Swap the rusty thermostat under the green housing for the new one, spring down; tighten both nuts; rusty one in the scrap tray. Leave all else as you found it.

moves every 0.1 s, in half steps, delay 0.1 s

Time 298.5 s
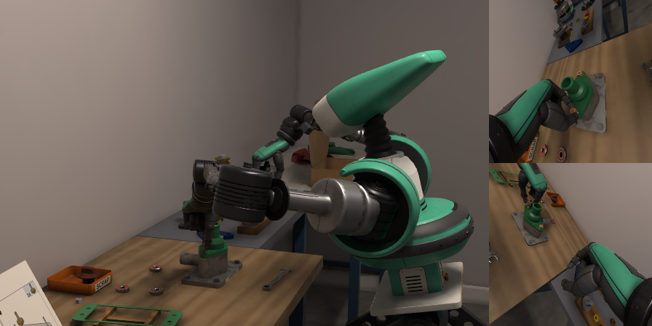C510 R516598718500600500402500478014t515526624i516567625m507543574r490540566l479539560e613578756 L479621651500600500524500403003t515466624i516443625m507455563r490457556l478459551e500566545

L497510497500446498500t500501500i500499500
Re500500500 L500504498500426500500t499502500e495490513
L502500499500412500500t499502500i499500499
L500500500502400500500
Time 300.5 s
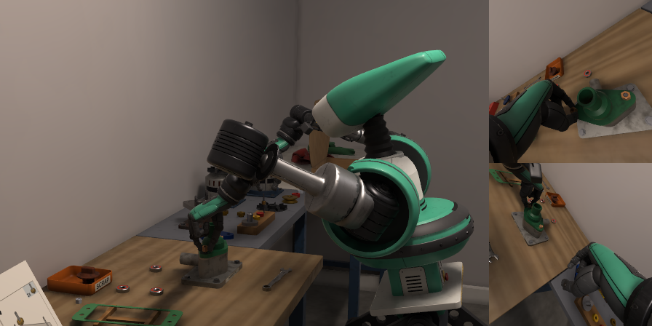C510 R516598718500600500402500478014t515526624i516567625m507543574r490540566l479539560e613578756 L478623650500600500599500483002t516466624i516443624m507456567r491460559l479460554e498551563

L502498499500606500500
L500500498500594500500i502511496m500499498r499499499l500499499
L500500500500586500500t500493497
L500498500502570499500t500497499i501506498e502522482
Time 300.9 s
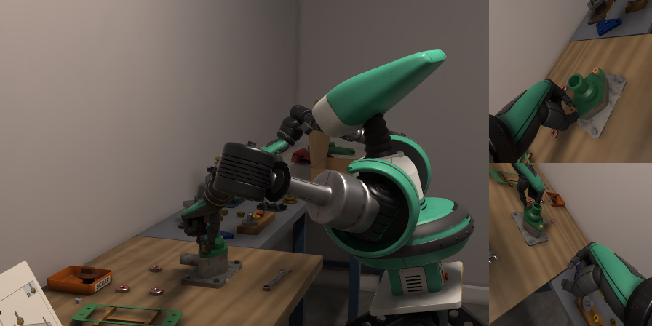C510 R516598718500600500402500478014t515526624i516567625m507543574r490540566l479539560e613578756 L478623650500600499560500420001t516465623i516441625m507456564r490459557l479460552e501558547

L500498500502550499500t501500500i499500500m500501501r501501500l500501500
L500498498500508498500t500501500i499499500
L500498498500460498500t500501500i500499500
L502500499500428500500e500482510
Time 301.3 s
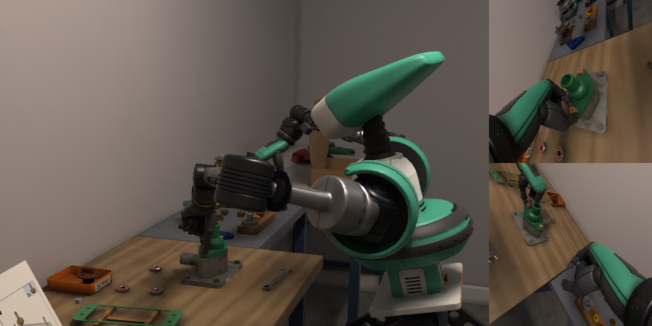C510 R516598718500600500402500478014t515526624i516567625m507543574r490540566l479539560e613579756 L478623650500600500530500405003t516466624i516440625m507456564r491459557l478460552e501561545

L502500500500410500500e484506523
L500498500502398500500
L498500500502390500500
L500500502502386500500e478466598
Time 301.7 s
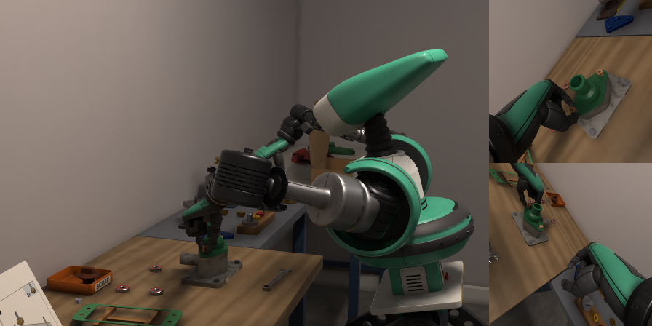C510 R516598718500600500402500478014t515526624i516567625m507543574r490540566l479539560e613578756 L478623650500600500579500439005t516467623i516438625m507456564r491459557l478460552e499560550

L501500502502384500500
L502500500500384500500e490472617
L500498500498384500500e497476613
L500498500498386500500t500502501i499499501m500500505r499500505l501500504e507478607
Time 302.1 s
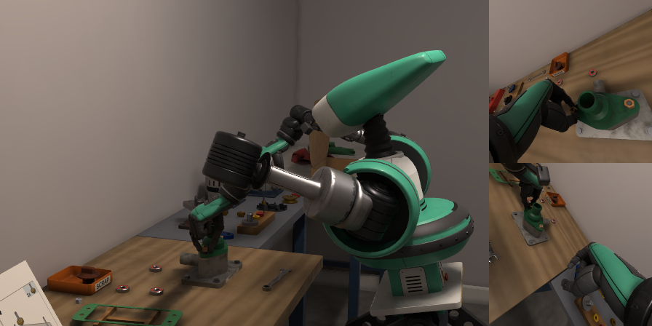C510 R516598718500600500402500478014t515526624i516567625m507543574r490540566l479539560e613578756 L478623650500600501598500518005t516467624i516440625m507456564r491459557l478460552e495554571

L502500500499408498500i499499500m500500510r499501509l501501508e511484583
L502502499499440498500t500495499i500504499m500500508r499500507l500500506e513484550
L500498500500502500500t500489497i501511497m500499501r500499501l500499501e515470506
L500500498500568500500t501487496i502512496m500500497r500500497l501500497e510472457
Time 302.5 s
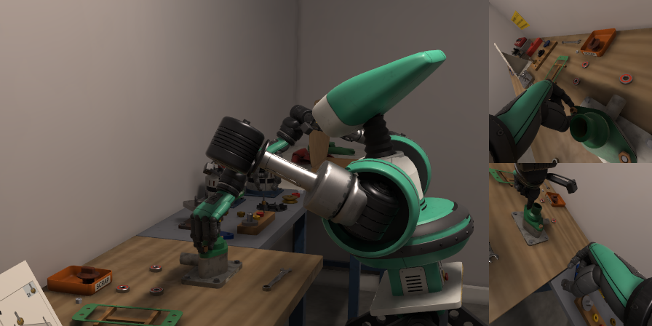C510 R516598718500600500402500478014t515526624i516567625m507543574r490540566l479539560e613578756 L478623650500600500567500574005t515468624i516440625m507457573r490460565l479461558e496550588

L500498498498604500500t501492498i501507498r500500497l501500497
L500498498498614500500t501494499i501504499m500500497r500500497
L500498500500616500500t500493498i501506498m500500497r500500497l500500498
L500498500500616500500t499492497i501508497m500500497l500500498
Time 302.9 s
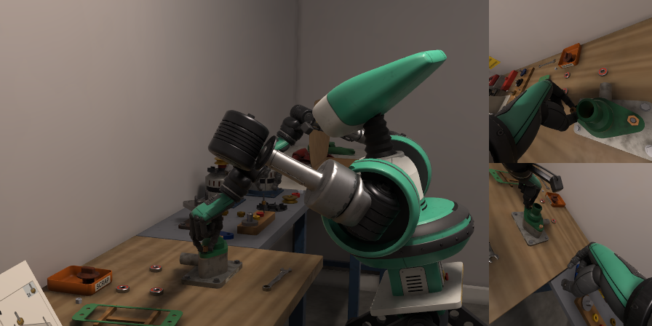C510 R516598718500600500402500478014t515526624i516567625m507543574r490540566l479539560e613578756 L478623650500600500598500520002t516466624i516442625m507457569r490460561l479461556e498547574

L500500498500614500500t500490497i501509497m500500497r500499497l500499498e514534392
L500500498500612500500t500489497i502510497m500500497l500499498
L502498499500604502500m500500497r500499498l500499498
L500498500502592500500t500491497i502512496m500499498r500499498
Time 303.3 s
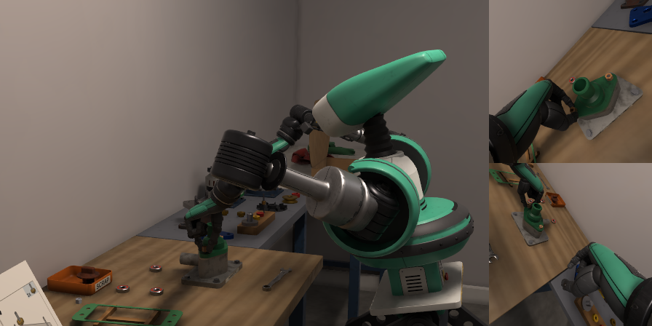C510 R516598718500600500402500478014t515526624i516567625m507543574r490540566l479539560e613578756 L478623650501600499581499442001t516465624i516441625m507456565r490459558l479460553e500554553

L500498500502582499500t500493497i501511496e505528470
L498498500502566499500t500497499i500504499r499500500
L500498500500544500500t501500500i500499500m500501501r500501501l500500501
L500498500500498500500t500501500i500498500
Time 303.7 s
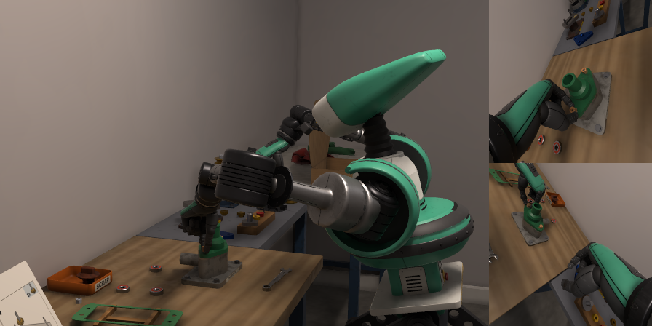C510 R516598718500600500402500478014t515526624i516567625m507543574r490540566l479539560e613578756 L478623650500600500539500408002t515465624i516441625m507455563r490458556l478459552e501560545

L500500498500452498500t500501500i500498500
L500498500502424499500t500501500
L502498500502412500500i500499500
L502498500500404500500
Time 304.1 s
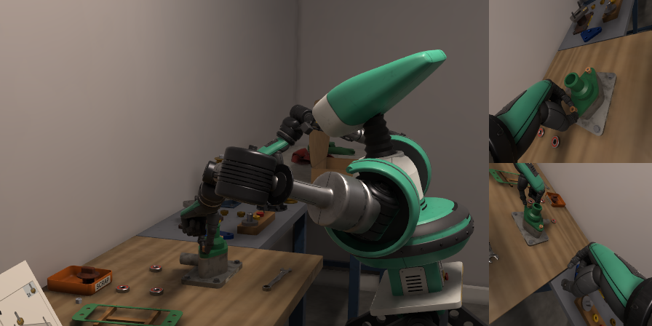C510 R516598718500600500402500478014t515526624i516567625m507543574r490540566l479539560e613578756 L478623650501600500555500417004t516466624i516438625m507456564r490459558l478459552e501558547

L500500500500396500500e485462579
L500498502500388500500
L500498502500384500500e485470612
L500500500500384500500
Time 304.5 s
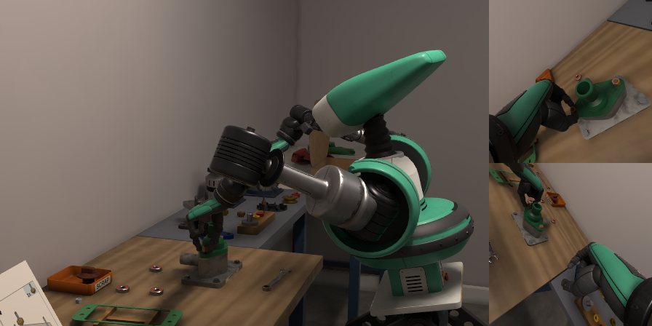C510 R516598718500600500402500478014t515526624i516567625m507543574r490540566l479539560e613578756 L478623650501600501597500476005t516467624i516437625m507456564r490459558l478459552e498551561

L502500500500384500500e494492608
L502502500500386500500t500501500i500501500m500500506r500500505l501501504
L502502500498408500500t499500500m499500510r500501509l501502507
L502500499499442498500t500495499i500505499m499500508r500500507e505500548
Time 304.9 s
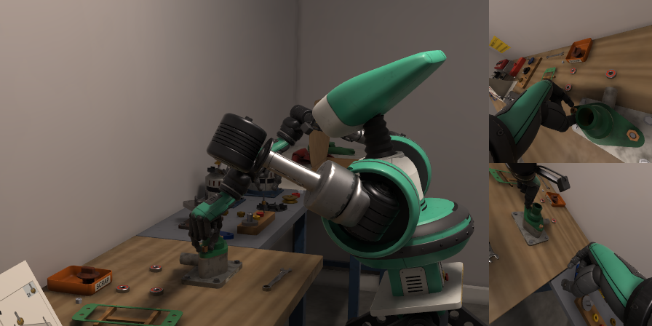C510 R516598718500600500402500478014t515526624i516567625m507543574r490540566l479539560e613579756 L478623650499600501583500556006t515468624i516438625m507457566r490459559l478460553e497549583

R500498498 L502500499499502498500t501490497i501509497m499499501r499500500l500500501
L500500498498566500500t501487496i501511496m500500497r500500497l501500497e506480458
L500500498498604500500t501489497r500500497
L500498498498614500500m500500497r500500497l501499497e504494398
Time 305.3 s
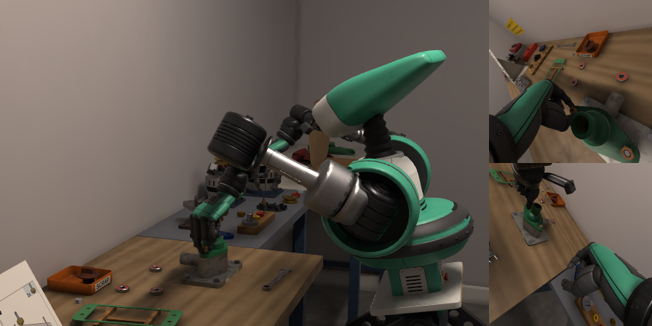C510 R516598718500600500402500478014t515526624i516567625m507543574r490540566l479539560e613578756 L478623650499600500581500558002t515466623i516442624m506456571r490460563l479461557e497548584

L500498500500616500500m500500497r500500497l500500498
L500500500500616500500m500500497l500500498e509522385
L500498498500614500500m500500497r500499497l500500498
L500498498500612502500e517536405
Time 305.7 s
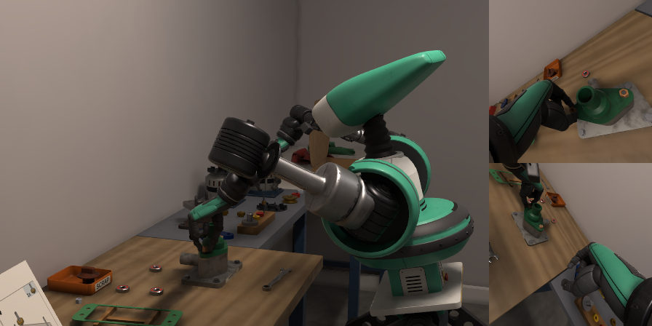C510 R516598718500600500402500478014t515526624i516567625m507543574r490540566l479539560e613578756 L478623650501600500598499479002t516465624i516442624m506456568r490460560l479461554e499549563

L500500498500604502500i502509497m500500497l500499498
L500498498500594500500t500491497i502510497m500500497r499499498
L500498500500584498500t500493497i502509497
L498498500502566499500t500497499i500504499m500500501r500499500e500524484
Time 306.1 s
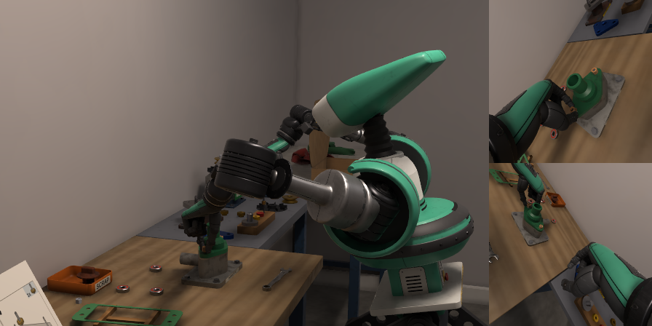C510 R516598718500600500402500478014t515526624i516567625m507543574r490540566l479539560e613578756 L478623650500600499557499418001t516464623i516440625m506456564r490459557l479460552e501557548

L500498500502548500500t500501500i499500500r501501501l500501501
L500498500502526500500t500501500i499499500m500500502
hold
hold
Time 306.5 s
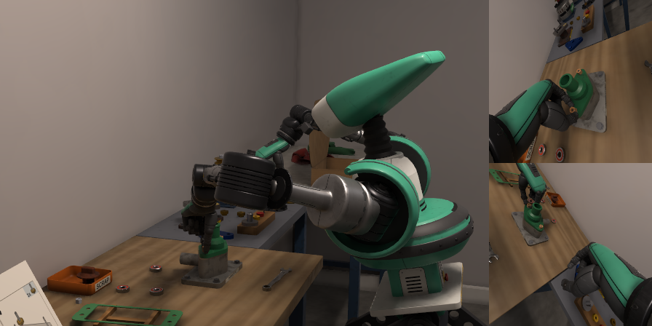C510 R516598718500600500402500478014t515526624i516567625m507543574r490540566l479539560e613579756 L478623650500600500525500403003t516466624i516439625m506456565r491459557l478460552e501561545

hold
L500500500500486500500
L500498500500470500500t500499500
L502498500500448500500
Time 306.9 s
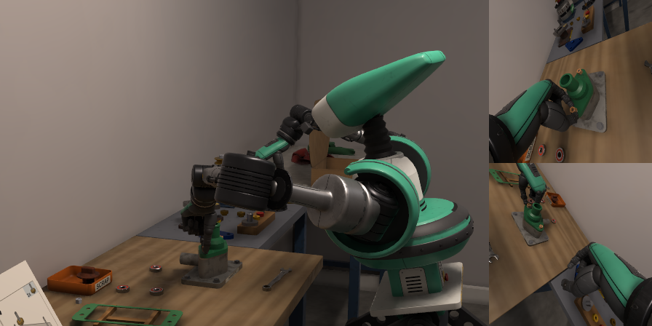C510 R516598718500600500402500478014t515526624i516567625m507543574r490540566l479539560e613579756 L478623650500600501527501404004t516466623i515439625m506456565r491459558l478461553e501561545

L502500500500430500500
L500500500500414500500
L500498500500402498500
L500498500502394500500
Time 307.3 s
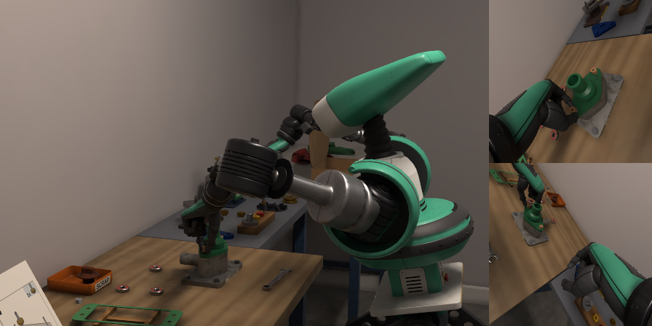C510 R516598718500600500402500478014t515526624i516567625m507543574r490540566l479539560e613579756 L478623650500600500568500427004t516466624i515439625m506456565r491459558l478461553e501555549

L501498502502392500500e485466597
L501500502500390500500t501499500
L500500502500390500500i500502500e492478611
L500502500500390500500
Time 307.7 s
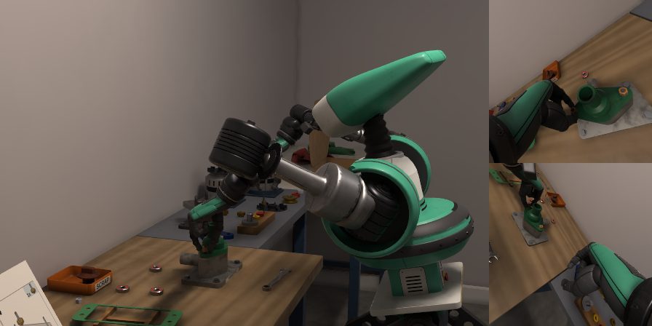C510 R516598718500600500402500478014t515526624i516567625m507543574r490540566l479539560e613578756 L478623650500600501600500495004t515467624i516439625m506456565r491459558l478461553e498548567

L500500498500392498500t501498499e497504596
L502500499499406498500t501500500i500502500m500500509r499500508l501500507
L502500500499434498500t500495499i500502499m500500508
L502502500499482498500t500490498i501507498m500500504r499500504l500500503
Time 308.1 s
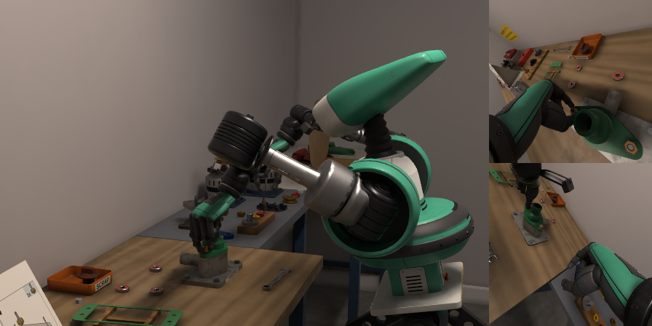C510 R516598718500600500402500478014t515526624i516567625m507543574r490540566l479539560e613578756 L478623650499600501576500565005t515468624i516440625m507457568r491460560l479461554e497548586

L500500498498548500500t501487496i502510496m500500497r500500497l500500498e502490467
L500500498500596500500t501493498i501507498r500500497
L500500498500612500500t501494499i501505499m500500497r500500497l501499497e504492406
L500498498498616500500t501493498i501505498m500500497r500500497
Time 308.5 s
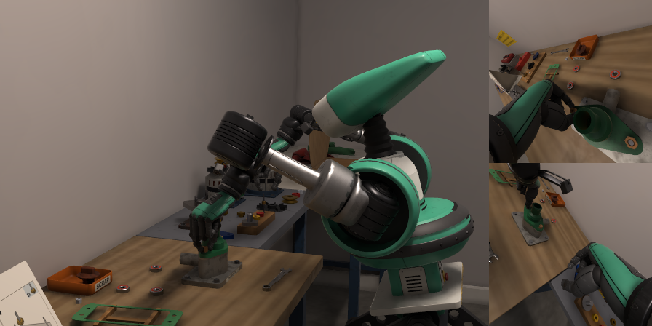C510 R516598718500600500402500478014t515526624i516567625m507543574r490540566l479539560e613578756 L478623650500600500589500546002t515466624i516442624m507457570r490460562l479461556e497548581

L500498500498616500500t500491498i501507498m500500497l501499498e508518389
L500500500500616500500t500490497i501508497m500500497r500499497l500500498
L502500499500614500500t500489497i501510497m500500497l500500498e516536399
L500500498500608502500m500500497r500499498
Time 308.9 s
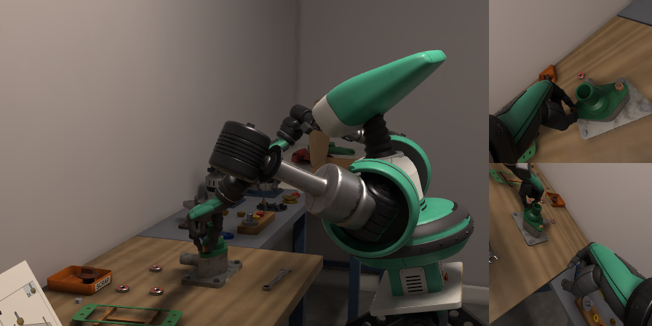C510 R516598718500600500402500478014t515526624i516567625m507543574r490540566l479539560e613578756 L478623650501600500594499465002t516466624i516442625m507456566r490459559l479460554e499551559

L500498500500596500500i502512496m500499498r500499498l500499498
L500500500500586500500m500499498e505532462
L500500500502572500500t500495498i501506498m500499500l500499500
L500498500502554499500t501500500i500499500m500501501r500501501l500501501
